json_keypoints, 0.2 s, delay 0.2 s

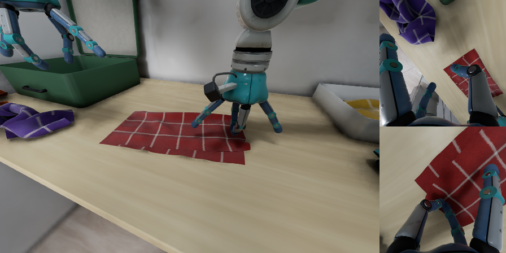R 421 -77 836, 0 0 -100, 100 -4 0, 0, tips 0 -4 123, 90 0 114, 0 6 124, -90 0 114. L 443 291 971, 1 0 -100, 100 0 1, 44, tips 0 29 123, 96 0 108, 0 -28 123, -96 0 108. Base. Head 4 34. Camera 166 6 1012, 83 6 -56, 7 -100 0
{"right": {"points": [421.0, -76.6, 955.8, 410.9, -76.5, 835.8, 430.9, -77.3, 835.8], "thumb": [0.0, -4.4, 122.7], "index": [90.1, 0.0, 113.6], "middle": [0.0, 6.1, 124.3], "ring": [-89.9, 0.0, 113.7]}, "left": {"points": [442.4, 291.4, 1090.9, 475.0, 291.5, 971.1, 411.3, 291.3, 970.7], "thumb": [0.0, 28.7, 123.4], "index": [96.5, 0.0, 108.1], "middle": [0.0, -28.4, 123.1], "ring": [-96.3, 0.0, 108.1]}, "base": [0.0, 0.0, 0.000], "head": [0.071, 0.595]}

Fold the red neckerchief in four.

{"right": {"points": [421.8, -76.4, 955.4, 386.3, -75.5, 835.5, 457.1, -78.3, 835.4], "thumb": [0.0, -32.3, 122.6], "index": [95.9, 0.0, 108.8], "middle": [0.0, 32.5, 123.7], "ring": [-95.7, 0.0, 108.9]}, "left": {"points": [442.4, 291.4, 1090.8, 475.1, 291.5, 971.0, 411.1, 291.3, 970.6], "index": [96.6, 0.0, 108.1], "middle": [0.0, -28.7, 123.1], "ring": [-95.8, 0.0, 108.6]}, "head": [0.071, 0.593]}
